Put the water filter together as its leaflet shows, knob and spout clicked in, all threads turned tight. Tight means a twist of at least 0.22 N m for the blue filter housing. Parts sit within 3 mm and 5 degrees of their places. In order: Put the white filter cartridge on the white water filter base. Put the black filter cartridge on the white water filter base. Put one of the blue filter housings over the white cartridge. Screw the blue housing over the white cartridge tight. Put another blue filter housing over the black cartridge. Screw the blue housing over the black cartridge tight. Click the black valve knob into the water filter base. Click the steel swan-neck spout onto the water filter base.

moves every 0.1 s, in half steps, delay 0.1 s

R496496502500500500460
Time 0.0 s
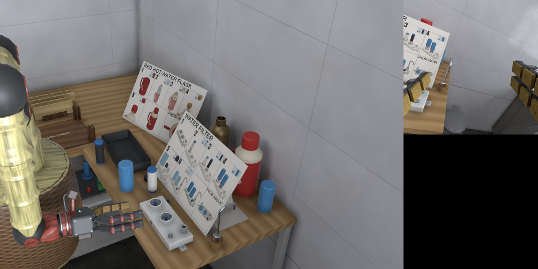C533 R466716477592507538537456418132e404608446

R502504518501498501460
R510516542502494504460
R519530567500488508500
R524538583499482516500
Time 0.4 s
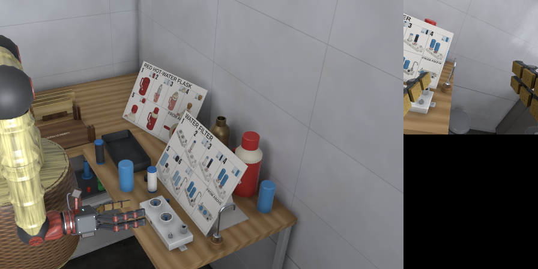C533 R468719483591508541540458419131e407610447

R523542593499478521460
R519542597499476524460
R516540597498474526460
R513536594495472526462
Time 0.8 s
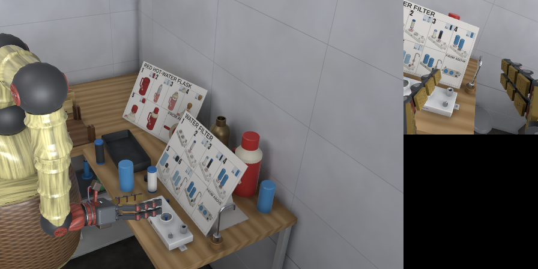C533 R473728502581521555558465427099e421611455

R510534592495472526500
R505534592494472527500
R501532591492472526500
R496528592490474526500
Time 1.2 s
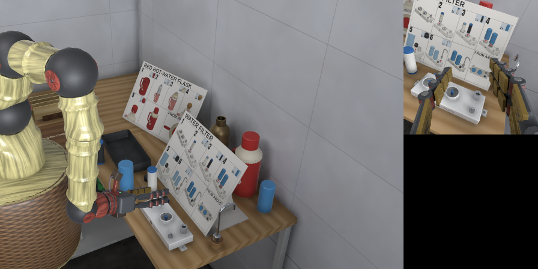C533 R476737522563537568577476441066e435608469

R489526594488474524500
R484522597487474523500
R474522599485474522500
R468518599485474522500
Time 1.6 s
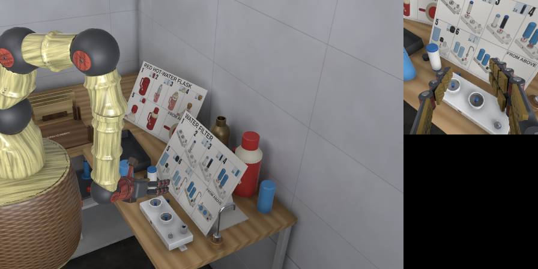C533 R475742539545550574589485456066e443604488

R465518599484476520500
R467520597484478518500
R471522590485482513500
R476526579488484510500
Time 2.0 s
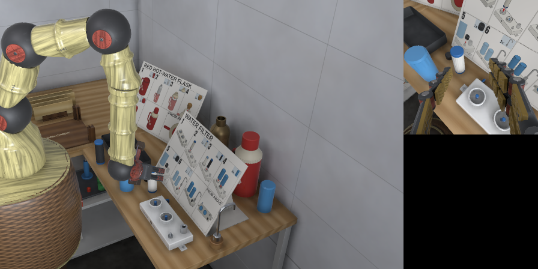C533 R468747563522565573597496475066e447599510

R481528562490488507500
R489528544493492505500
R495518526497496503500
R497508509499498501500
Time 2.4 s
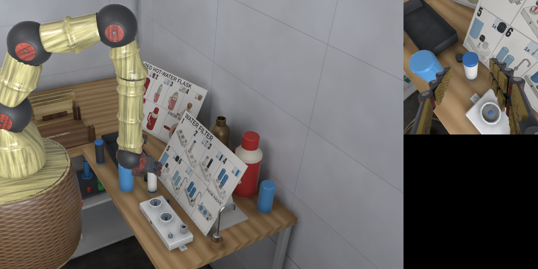C533 R465754575513571570598499483066e449601525

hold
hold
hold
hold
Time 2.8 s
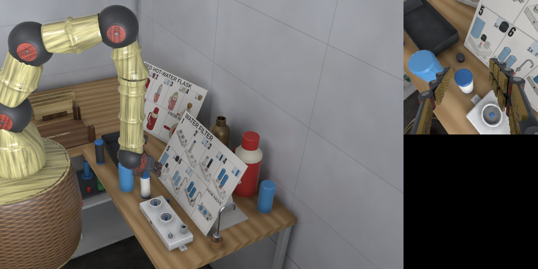C533 R465754576512571570599500483066e450602526

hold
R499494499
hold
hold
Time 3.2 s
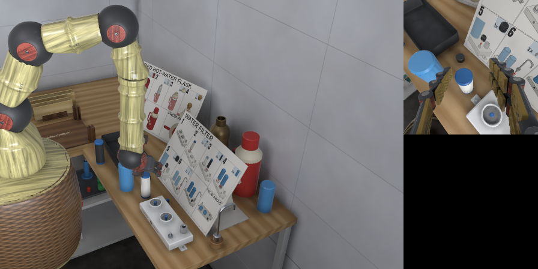C533 R465754576512571570599500483066e450602526

hold
R496498496
R485498481500502500500
R472496466500506500500
R469496460500508500500
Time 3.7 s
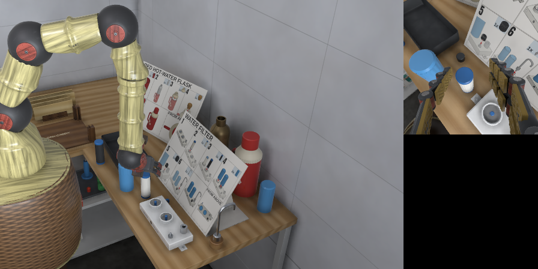C533 R464754574512571569599500483066e449601525

R473498464500508500500
R485498481
hold
R499498501
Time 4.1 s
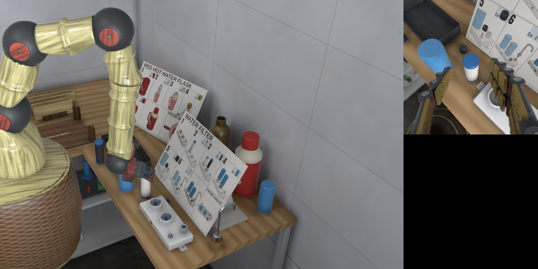C533 R459754567516571569597500478066e448601519

hold
Re511504500
hold
R499508504500500500494
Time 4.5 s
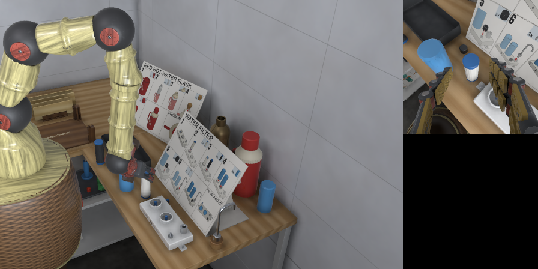C533 R460754567516571569598500478066e448601519

R503528517
R505546530
R508552538
R507550537
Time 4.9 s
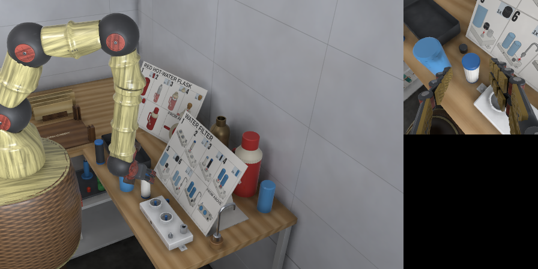C533 R460760571515571569598500478066e452607523

R504546531
R502538524
R501528517
R500514511
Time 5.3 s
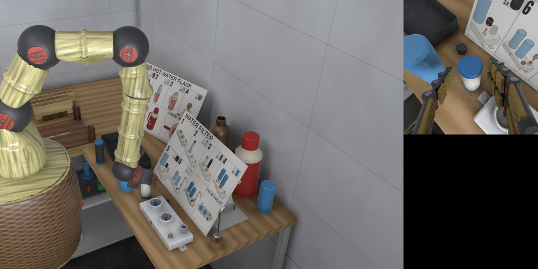C533 R462770578515571569598500478060e456617530

R500504506
hold
hold
R497498497500500500464
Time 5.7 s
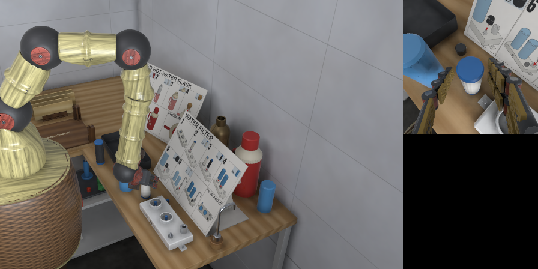C533 R462773580515571569598500478060e457620533

hold
hold
hold
hold
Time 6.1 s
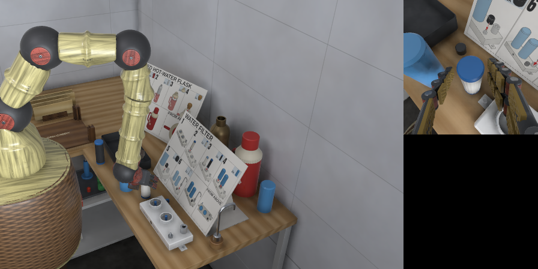C533 R462773580515571569598500478060e457620532

R499496499
hold
hold
hold
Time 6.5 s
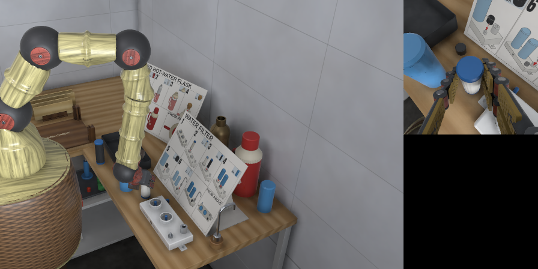C533 R462773580515571569598500478035e457620532

hold
hold
hold
hold
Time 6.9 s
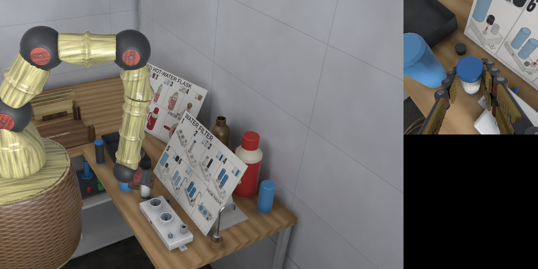C533 R462773579515571569598500478034e457620532

hold
R500468497500502500500
R505438494500504500500
R521418481500514500500
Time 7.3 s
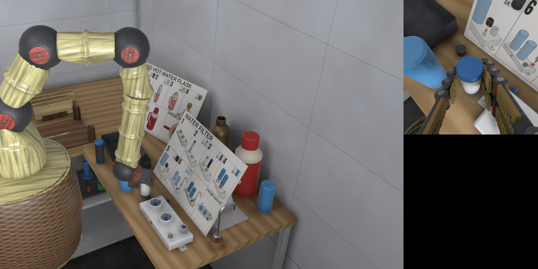C533 R463769579516571568597500477034e456618532

R534420466501524499500
R545438454501528499500
R548460449500526500500
R536490452500518500500
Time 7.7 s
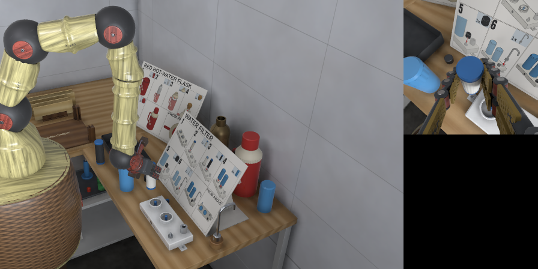C533 R470755572527571565592500462034e448603527

R520510461500512500500
R505512477
R498502490
R497498497
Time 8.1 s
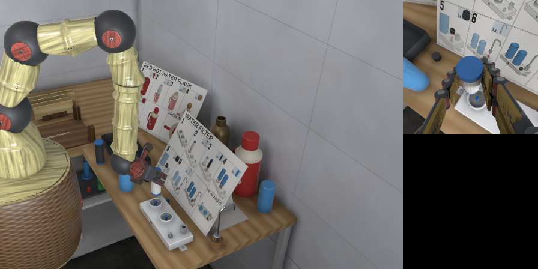C533 R474756565532571563589500455034e448603521

hold
R497498497
R498502482
R499508466
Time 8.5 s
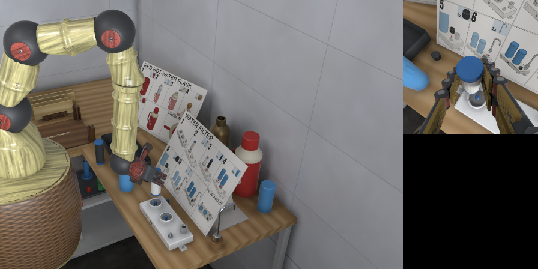C533 R474756565532571563589500455034e448603521

R499514469
R499514477
R498508490497500500500
Re514504502
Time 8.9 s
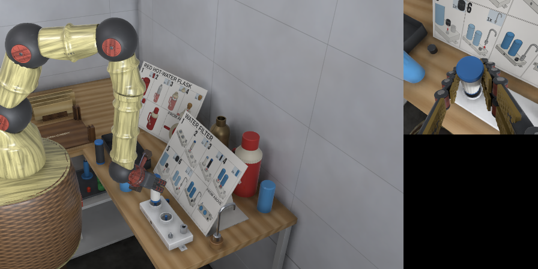C533 R474759559532571563589500455034e450606515

hold
hold
R497498500
R497502500
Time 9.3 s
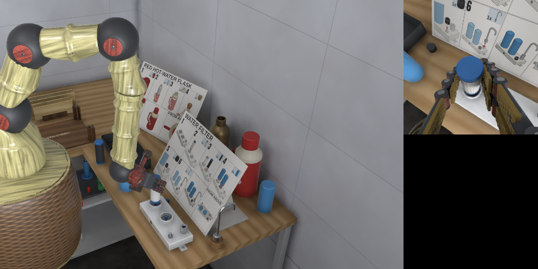C533 R474759559532571562589500455034e451606515

R497506500
R497510500
R499510499
R499510499
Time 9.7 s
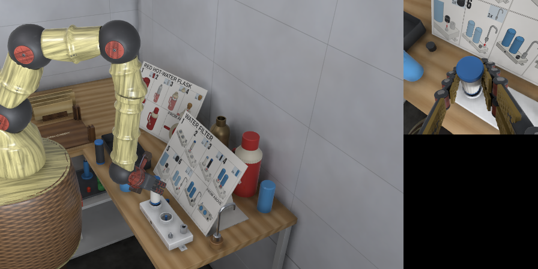C533 R474761559532571562589499455034e452608515

R497510500
R497508500
R497508500
R497508500
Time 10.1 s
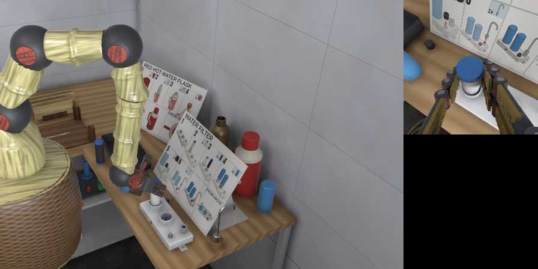C533 R474764559532571562589500455034e453610515

R497506500
hold
hold
R497496500
hold
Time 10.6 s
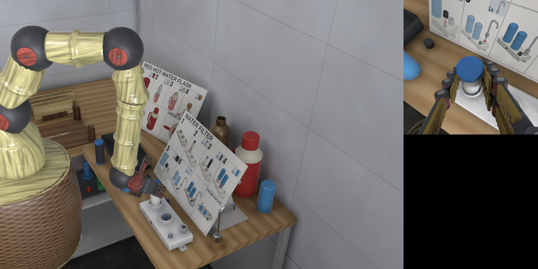C533 R474765559532571562589499455034e454612515

hold
hold
R497498500500500500520
hold
hold
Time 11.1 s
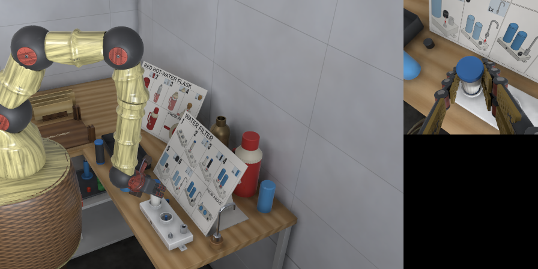C533 R474765559532572562589499455034e454612515

hold
hold
hold
hold
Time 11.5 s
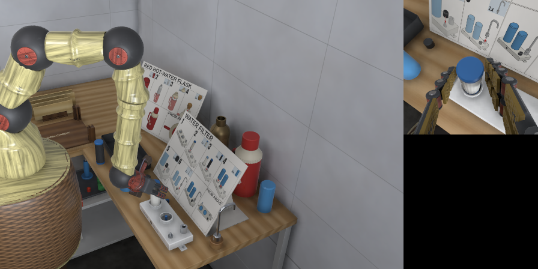C533 R474765559532572562589500455054e454612515

hold
hold
R493480490
R488462481
R486452474
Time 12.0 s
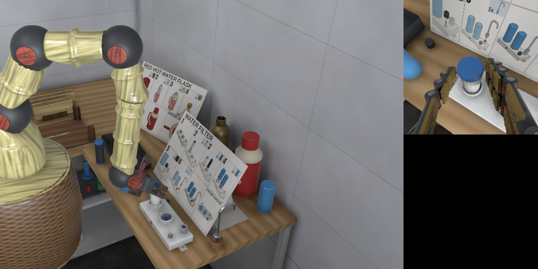C533 R473763558532572562589500455054e453611515

R485452475
R487452485499500501500
R486452498497500503500
R485452513493502505500
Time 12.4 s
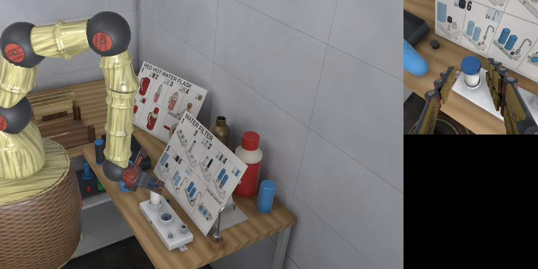C533 R470753553532572562589500454054e447601511

R485452525489502506512
R483446542483504509500
R481440559481506512500
R472438575479508514500
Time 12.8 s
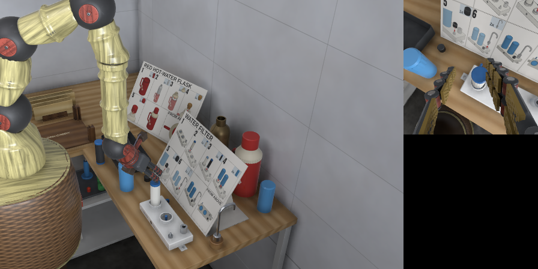C533 R468743560529579554588500452054e437588519

R461444584478508512500
R447458584479508514500
R434474583483510512500
R425488578488510510500
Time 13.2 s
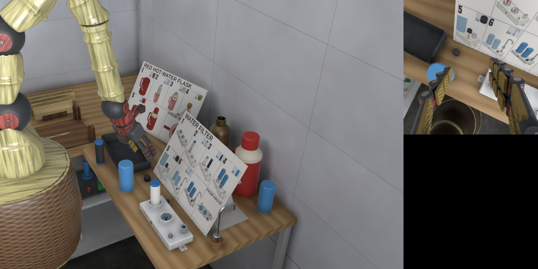C533 R458733577524589539584501446066e417573536

R421496571490510507500
R427502558495508506500
R437506548497506503500
R445508539501506501500
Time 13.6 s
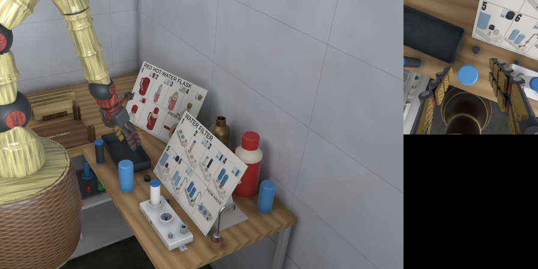C533 R443733592523592531580500440066e402571545

R454506531503504500500
R464504521503504500500
R474504517
R472504515501504499500
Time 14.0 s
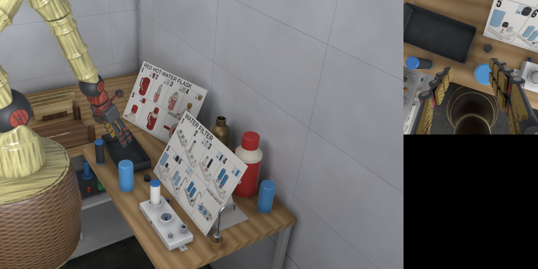C533 R434735598524592530577501437066e389578540

R472506518501502499500
R471504519501502499500
R470504518503504500500
R461508527504504498500
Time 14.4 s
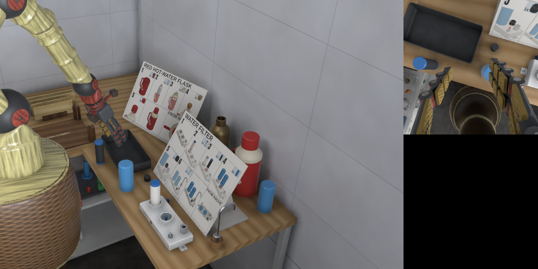C533 R429736602525592530576500435066e379588530

R449514534504506496500
R441514540505506494500e481544485
R442512539508506494500e499514524
R445516542508506494500
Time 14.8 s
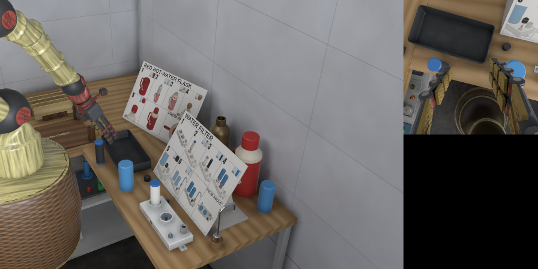C533 R420739609529590531574500432066e373598523

R446520543508506494500
R445524544508506494500
R446528543508506494500
R460532537508504494500
